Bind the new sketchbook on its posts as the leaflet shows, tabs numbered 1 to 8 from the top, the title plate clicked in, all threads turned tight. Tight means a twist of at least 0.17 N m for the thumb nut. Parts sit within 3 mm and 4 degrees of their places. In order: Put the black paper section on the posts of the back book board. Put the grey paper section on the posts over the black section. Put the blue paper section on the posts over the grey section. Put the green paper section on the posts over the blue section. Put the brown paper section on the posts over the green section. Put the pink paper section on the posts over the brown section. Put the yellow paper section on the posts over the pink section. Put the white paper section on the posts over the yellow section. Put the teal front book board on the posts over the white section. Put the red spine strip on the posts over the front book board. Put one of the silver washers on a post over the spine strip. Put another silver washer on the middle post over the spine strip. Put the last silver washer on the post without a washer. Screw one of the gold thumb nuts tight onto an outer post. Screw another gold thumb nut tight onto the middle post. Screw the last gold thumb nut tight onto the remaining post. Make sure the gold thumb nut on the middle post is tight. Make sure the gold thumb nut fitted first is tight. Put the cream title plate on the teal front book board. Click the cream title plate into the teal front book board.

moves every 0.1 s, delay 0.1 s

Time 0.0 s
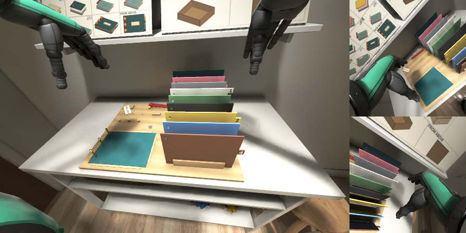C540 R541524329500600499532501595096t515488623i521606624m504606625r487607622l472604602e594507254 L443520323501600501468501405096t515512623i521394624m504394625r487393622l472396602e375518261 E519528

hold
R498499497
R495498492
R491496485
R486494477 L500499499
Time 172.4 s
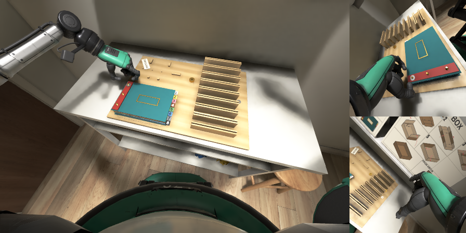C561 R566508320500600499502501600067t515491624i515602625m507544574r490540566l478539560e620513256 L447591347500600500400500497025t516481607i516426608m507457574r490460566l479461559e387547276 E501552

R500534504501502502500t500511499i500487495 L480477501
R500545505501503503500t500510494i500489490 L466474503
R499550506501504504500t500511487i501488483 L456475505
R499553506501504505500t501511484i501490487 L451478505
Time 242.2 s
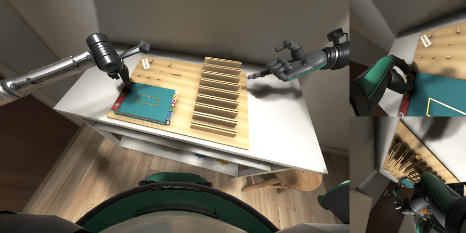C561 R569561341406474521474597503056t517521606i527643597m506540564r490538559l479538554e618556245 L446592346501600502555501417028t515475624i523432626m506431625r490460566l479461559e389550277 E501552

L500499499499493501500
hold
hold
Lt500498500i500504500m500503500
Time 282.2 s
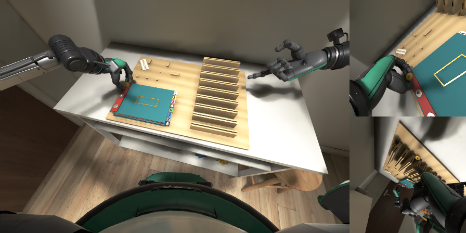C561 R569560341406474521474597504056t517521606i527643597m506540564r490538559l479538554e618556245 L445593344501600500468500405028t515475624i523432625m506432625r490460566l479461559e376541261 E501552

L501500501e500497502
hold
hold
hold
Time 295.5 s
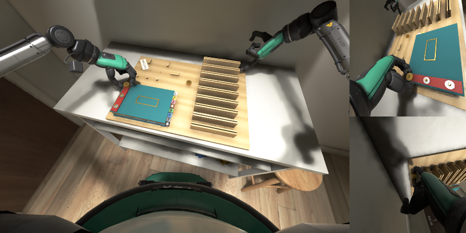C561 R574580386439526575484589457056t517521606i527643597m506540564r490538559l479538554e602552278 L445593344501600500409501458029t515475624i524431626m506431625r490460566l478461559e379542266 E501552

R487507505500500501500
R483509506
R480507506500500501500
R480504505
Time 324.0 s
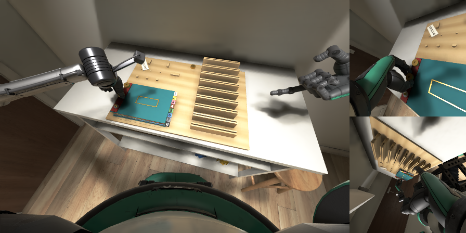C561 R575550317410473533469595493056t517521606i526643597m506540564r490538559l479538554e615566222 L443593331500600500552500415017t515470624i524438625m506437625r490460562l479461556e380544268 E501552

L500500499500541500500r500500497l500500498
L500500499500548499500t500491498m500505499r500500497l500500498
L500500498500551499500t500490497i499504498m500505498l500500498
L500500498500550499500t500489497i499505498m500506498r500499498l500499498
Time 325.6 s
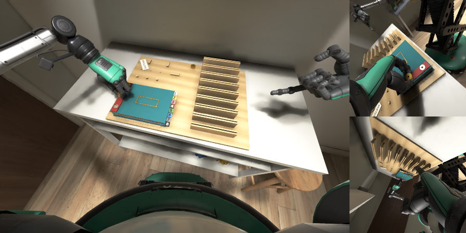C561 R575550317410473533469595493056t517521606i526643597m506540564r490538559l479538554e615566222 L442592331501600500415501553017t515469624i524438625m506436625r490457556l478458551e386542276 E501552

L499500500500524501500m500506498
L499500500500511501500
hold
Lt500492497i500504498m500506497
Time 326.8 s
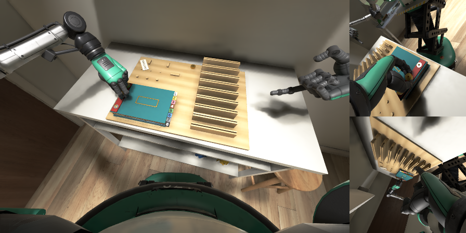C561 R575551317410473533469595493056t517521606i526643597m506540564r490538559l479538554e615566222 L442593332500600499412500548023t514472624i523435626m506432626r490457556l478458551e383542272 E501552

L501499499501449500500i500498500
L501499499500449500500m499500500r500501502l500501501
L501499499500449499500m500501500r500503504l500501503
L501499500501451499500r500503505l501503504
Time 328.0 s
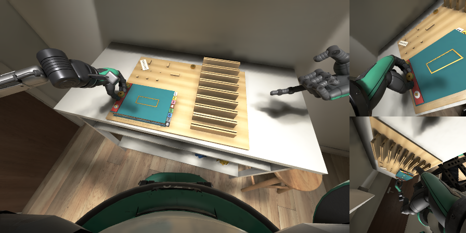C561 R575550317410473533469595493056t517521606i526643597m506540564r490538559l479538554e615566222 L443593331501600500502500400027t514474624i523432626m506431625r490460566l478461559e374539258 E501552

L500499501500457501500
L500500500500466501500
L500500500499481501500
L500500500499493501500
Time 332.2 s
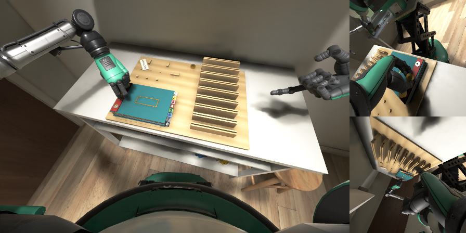C561 R575550317410473533469595493056t517521606i526643597m506540564r490538559l479538554e614566222 L443592331500600500433501575018t514471624i524439626m506438625r490457556l478458551e390543281 E501552

L499500500500475501500t500501500i500499500m500499500
L499500500500463500500t500502500i500498500m500498500e478494475
L500499500501454500500t500503500i500497500m500498500
L500499500501449500500t501504500i500492499m500496499r500502502l500501501
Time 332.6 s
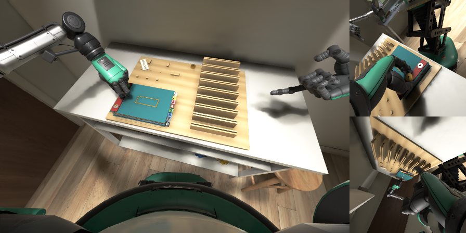C561 R575550317410473533469595493056t517521606i526643597m506540564r490538559l479538554e615566222 L443593331500600499409500543022t513473624i525437626m506435626r490457556l478458551e382541271 E501552

L501499499501448500500t501501500i499492499m500496499r500501503l501503503
L501499499501448499500i499496499m500498499r500502507l501502505
L501499500501448499500t501499500r500500505l500501503
L501499500501451499500i500502500r500500502l500500502
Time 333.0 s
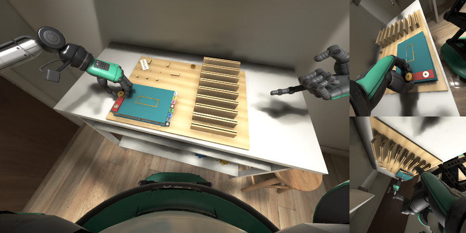C561 R575550317410473533469595493056t517521606i526643597m506540564r490538559l479538554e615566222 L442593331499600499404499471029t514475624i524430625m506431625r490459561l479461555e374537256 E501552

L502498500501454499500r500500502l500500502
L501498499501455500500
L501499500501456500500r500500502
L501499500501455500500r500500502l501500502
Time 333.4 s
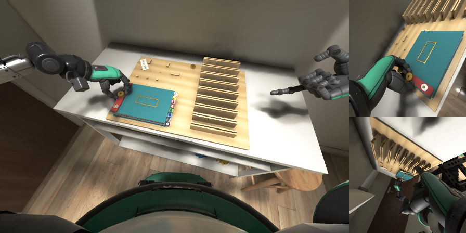C561 R575550317410473533469595493056t517521606i526643597m506540564r490538559l479538554e615566222 L442592331499600499443499418028t515475624i524432625m506432625r490459564l478461557e372534250 E501552

L501499501501452500500e505507515
L500499501501449500500r500501501
L500499501501449500500r500501501l500500501
L500500501500453500500e520517538
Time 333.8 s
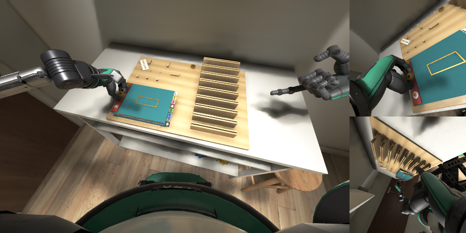C561 R575550317410473533469595494056t517521606i526643597m506540564r490538559l479538554e615566222 L443593331501600500510500400028t515475624i524432625m506432625r490459565l479461559e375539259 E501552

L500500501500460501500
L500499500500472501500
L500500499499486501500
L500500499
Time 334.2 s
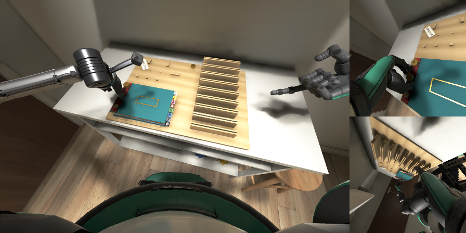C561 R575550317410473533469595493056t517521606i526643597m506540564r490538559l479538554e614566222 L443592331501600501554501416028t515475624i524432625m506432625r490460566l479461560e381543268 E501552

hold
hold
Lt500496500i500504500m500504500
hold
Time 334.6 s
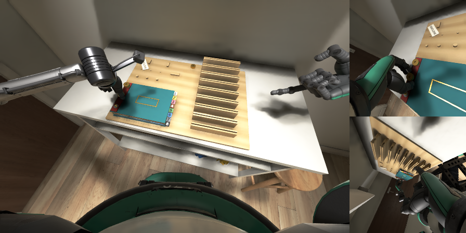C561 R575550317410473533469595493056t517521606i526643597m506540564r490538559l479538554e615566222 L443592331500600500557500418026t515474624i524433625m506433625r490460566l479461560e382544270 E501552

Lt500496500i500504500
Lt500496500i500504500m500504500
Lt500501500i500504500
Li500499500m500504501
Lt500497499i499501499m501500500
Lt501491498i499504499m500502499r500500498l500500499
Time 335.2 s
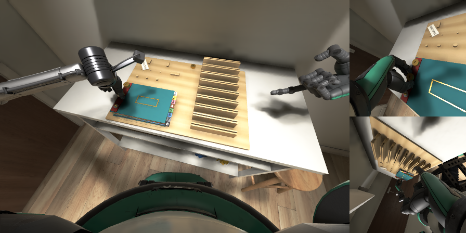C561 R575550317410473533469595493056t517521606i526643597m506540564r490538559l479538554e615566222 L443592331500600500557500418020t515472624i524437625m506437625r490460566l479461560e382544270 E501552

Lt501489498i499505499m500502498r500500497l501500497
Lt501491498m500503498r500500497
L500500500500505500500r500500497l501499497
L500500500500516500500m500504499r500500497
L500500500500528500500i500505499r500500497l500500498
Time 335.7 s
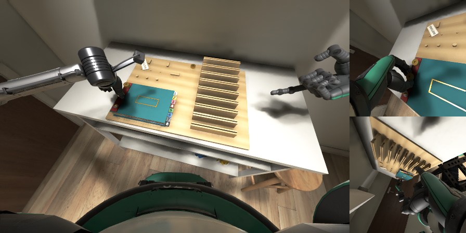C561 R575550317410473533469595493056t517521606i526643597m506540564r490538559l479538554e615566222 L443592331500600500552500415018t515470624i523437625m506438624r490460562l479461556e380543267 E501552

L500500500500540499500m500503499r500500497l500500498
L500501500500548499500
L501501499500551499500t500491498r500499497l500499498
L501501499500550499500t500490497i499506498l500499498
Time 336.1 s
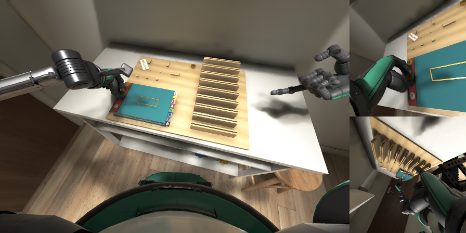C561 R575550317410473533469595494056t517521606i526643597m506540564r490538559l479538554e615566222 L443592331500600500495500400017t515470624i524437626m506438625r490460559l479460554e373536254 E501552

L501501499500547499500t501489497i499507498m500504499
L501500499500544499500m499505498r499499499l500499499
L501500499499544499500t502489497l500499499
L501501499499545499500m500505498r500499499
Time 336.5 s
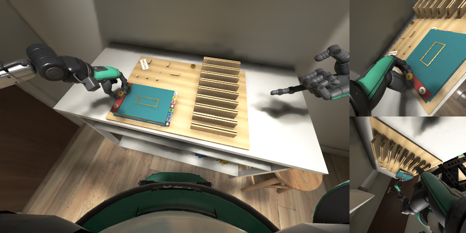C561 R575550317410473533469595493056t517521606i526643597m506540564r490538559l479538554e615566222 L443592331500600500434500425017t515469624i524437625m506438625r490458557l478459552e372534251 E501552

L501501499500547500500r500499499e507505520
L501500499500549500500
L500500499500551500500
L500500499499552499500
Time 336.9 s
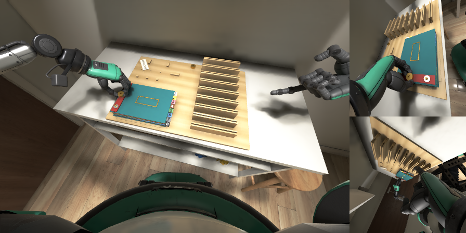C561 R575550317410473533469595493056t517521606i526643597m506540564r490538559l479538554e615566222 L443592332500600500401500483017t515469624i524437625m506438624r490458556l478458551e376538262 E501552

L500500499499552500500
L500500499500551500500e527507539
L500500499500545500500
L500499500500537501500
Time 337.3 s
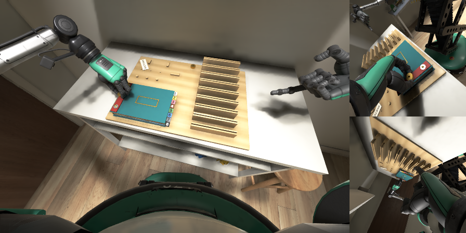C561 R575550317410473533469595493056t517521606i526643597m506540564r490538559l479538554e615566222 L443592332501600500416501554017t515470624i524438625m506438624r490458556l478458551e386542277 E501552

L499499500500523501500t502488497i498507498m500503499r500499500
L499500499500510501500t501489497
Lt501492498i499505498m500501500
Lt501491498i499506498m500502500
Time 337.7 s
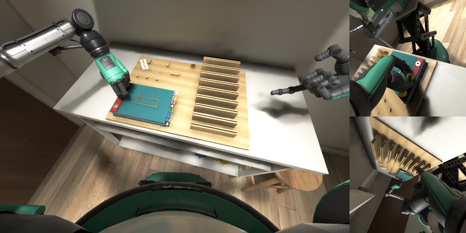C561 R575550317410473533469595493056t517521606i526643597m506540564r490538559l479538554e614566222 L443592332500600500434500575017t515470624i523437625m506438625r490457556l478458551e390542281 E501552

hold
L499500500500498500500t500496499i500503499m500501499
L499500500500496500500t500500499i500500501m500500499
L499499499500489500500t500501500i500499500m500499500
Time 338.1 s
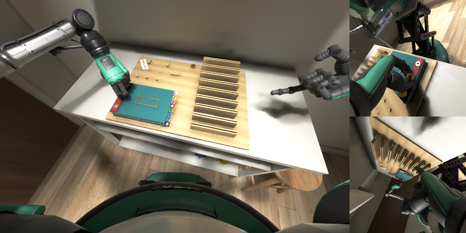C561 R575550317410473533469595493056t517521606i526643597m506540564r490538559l479538554e615566222 L443592332500600499433501574018t515470624i524437625m506438625r490457556l478458551e390542281 E501552

L499499499500480500500t500502500i500498500m500498500
L500499499501468500500t500502500i500497499m500498500
L500499499501457500500t501503500i500497500m500497500e475492469
L500499499500451500500t500501500
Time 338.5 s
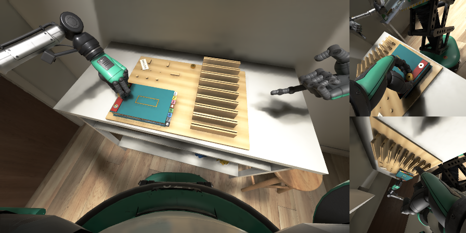C561 R575550317410473533469595493056t517521606i526643597m506540564r490538559l479538554e615566222 L443592331500600500411500546023t515473624i524434625m506435625r490457556l478458551e385542276 E501552

L500499499500449500500
L501500499501449500500i500499500m500499500r500502503l500501501
L501500500501449500500t500501500m500499500r500501503l501502505
L501500500501451499500i500499500m500499500r500502506l500501504
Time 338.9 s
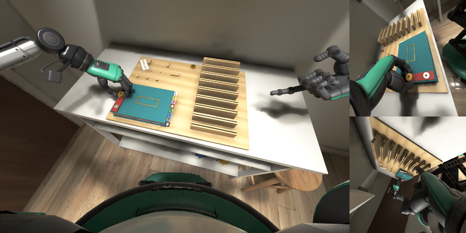C561 R575550317410473533469595493056t517521606i526643597m506540564r490538559l479538554e615566222 L443593332499600500403499475026t515474624i524433625m506433625r490458558l478459552e376538261 E501552

L501499500501454499500m500499500r500500504l500501503
L501499499501456500500r500500502l500500502
L501499500500456500500r500500502
L501499500500455500500l500500502
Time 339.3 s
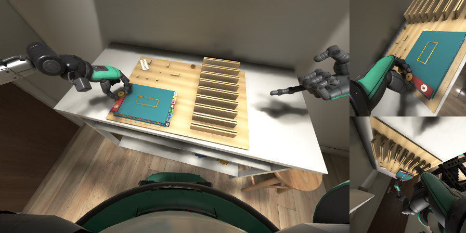C561 R575550317410473533469595494056t517521606i526643597m506540564r490538559l479538554e615566222 L443593331500600499446499416028t515475624i524432625m506432625r490459562l478460556e372534251 E501552

L500499501501453500500r500500502
L500499501501450500500r500500502l500500502e508509522
L500500501501449501500
L500500501501451501500r500501501l501500501
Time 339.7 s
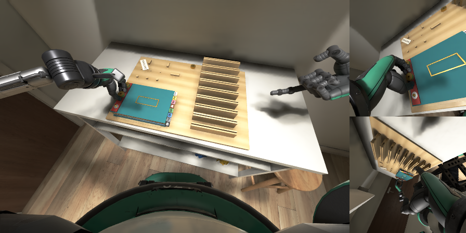C561 R575550317410473533469595493056t517521606i526643597m506540564r490538559l479538554e615566222 L443592331501600500513500401028t515475624i524432625m506432625r490459565l478460559e375538259 E501552

L500500500500458501500r500501501
L500500500499468501500
L500501500499482501500
hold
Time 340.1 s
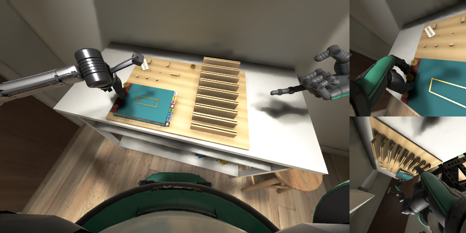C561 R575550317410473533469595493056t517521606i526643597m506540564r490538559l479538554e615566222 L443593331500600501556500417028t515475624i524432625m506432625r490460566l479460559e381544269 E501552

L499500499
hold
Lt500498500i500504500m500503500
Lt500496500i500505500m500504500
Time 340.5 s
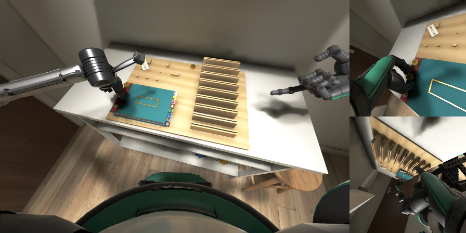C561 R575550317410473533469595493056t517521606i526643597m506540564r490538559l479538554e615566222 L443593331500600500556500417027t515474624i524433626m506433625r490460566l479460559e382544270 E501552

Li500505500m500504500
Lt500496500i500506500m500504500
Lt500497500i500501499m500504500
Lt500501500i500500499m500505500
Lt500498500i499504499m500501500
Lt501493499i499507499m500502499r500500499l500500499
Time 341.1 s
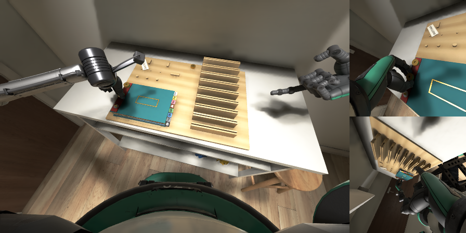C561 R575550317410473533469595493056t517521606i526643597m506540564r490538559l479538554e615566222 L443593331500600500556500417019t515471624i524437626m506438626r490460566l479460559e382544270 E501552

L500500500500502500500t501490498i499508499m500503498r500500497l500500497
L501500500500512500500
L501500499500524500500r500500497l501499498e486487481
L500500499500537499500i499506498r500500497l501499498
L500501499499546499500r500500497l501499498
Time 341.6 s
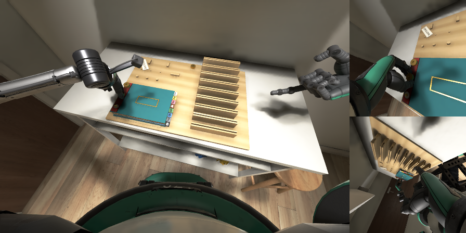C561 R575550317410473533469595493056t517521606i526643597m506540564r490538559l479538554e615566222 L443593331500600500535500406017t515470624i524438626m506438625r490460562l479460556e377540262 E501552

L500501498500551500500t501491497m500504498r500500497l500500498
L501501498500551499500t501490497i499508498r500500497l500500498
L500501498500548499500t501489497i498509497m500506498l500500498
L500500499500544499500r500499498l500500498
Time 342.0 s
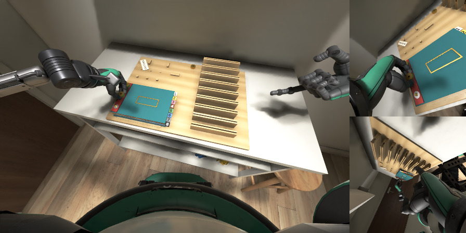C561 R575551317410473533469595493056t517521606i526643597m506540564r490538559l479538554e615566222 L443593331500600500465500406016t515469624i525438626m506437625r491460559l479459553e372534251 E501552

L500500499500543499500t501490497l500499498
L500500499499543499500
L500500499499544499500r499499499l500499499
L500501499499548499500
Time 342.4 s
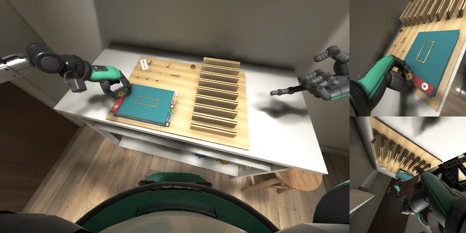C561 R575551317410473533469595493056t517521606i526643597m506540564r490538559l479538554e615566222 L443593332500600500417500444016t515469624i524438626m506438625r491459557l478458551e373535254 E501552

L499500499500551500500e514509532
L499500499500552500500r500498499
L499500499500551500500
L498500500499551500500
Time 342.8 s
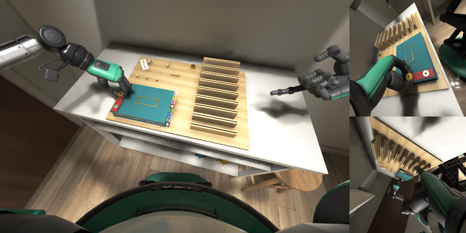C561 R575550317410473533469595493056t517521606i526643597m506540564r490538559l479538554e614566222 L443593331500600500401500513016t515469624i524438626m506438625r490457556l478458551e380540268 E501552

L498500500499548500500t501490497i499507498m500505498
L498499500500540500500t501493498i499506498m500504498e523502529
L498499500500529500500
L498499500500515501500
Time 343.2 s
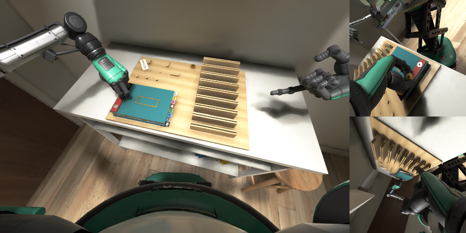C561 R575550317410473533469595493056t517521606i526643597m506540564r490538559l479538554e614566222 L443593331501600500428501570017t515469624i524438626m506437625r490457556l478458551e389541280 E501552

Lt501491498i499507498m500505498
Lt501490497m500506498
Lt501489497i498508498
Lt501494499i499505499m500504499
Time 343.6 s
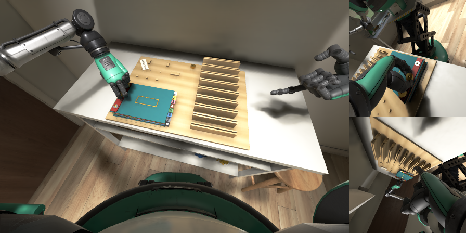C561 R575550317410473533469595493056t517521606i526643597m506540564r490538559l479538554e614566222 L443593332500600500435500576016t515469624i525438626m506437625r490457556l478458551e390541281 E501552

L499500499500497500500t500499500i500501500m500501500
L499500499500492500500t500501500i500499500m500499500
L499499500500483500500t500501500i500498500m500498500
L499499499501472500500t501502500i500498500m500498500
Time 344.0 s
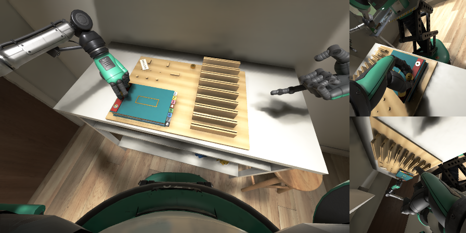C561 R575550317410473533469595493056t517521606i526643597m506540564r490538559l479538554e615566222 L443593332500600499426501568020t514471624i525436626m506436625r490457556l478458551e388542279 E501552

L499499499501460500500t501503500i500497500m500498500
L500499499500452500500i500497499m500497499e473491464
L501499499500449500500
L501499499500449500500i500499500
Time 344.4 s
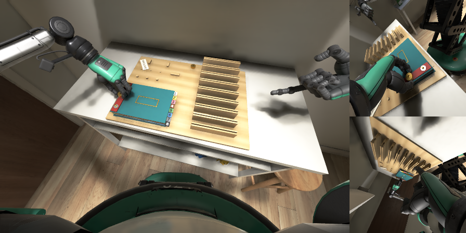C561 R575550317410473533469595494056t517521606i526643597m506540564r490538559l479538554e615566222 L443592332499600499401500510026t515473624i525433625m506432625r490457556l478458551e378539266 E501552

L501500499501449500500i499498500r500502504l500501503
L501499500501450500500i499499500m500500501r500501503
L501499500501452499500t500501500r500502507l501502506
L501499500501454499500r500500504l500501503
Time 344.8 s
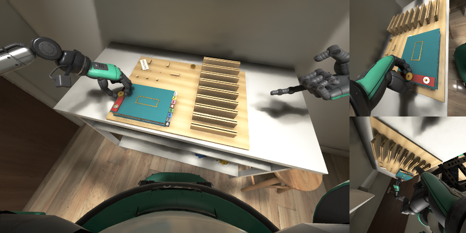C561 R575550317410473533469595493056t517521606i526643597m506540564r490538559l479538554e615566222 L442592332500600499418499442027t515474624i524432625m506432625r490459560l478460554e372535253 E501552

L501499499501456500500r500500504l500500503
L501499499501456500500r500500502l500500502
L501499500501454500500r500500502
L501499501501451500500e507508519
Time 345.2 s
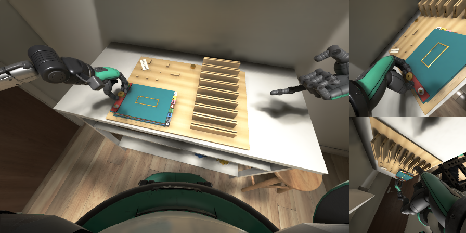C561 R575550317410473533469595494056t517521606i526643597m506540564r490538559l479538554e615566222 L443592331500600500469500405028t515474624i524432625m506432625r490459564l478460558e372535251 E501552

L500500502500449500500r500501501l500500501
L500500502500449501500r500501501
L500501500500455501500r500501501
L500500500500464501500l501501501e520513532
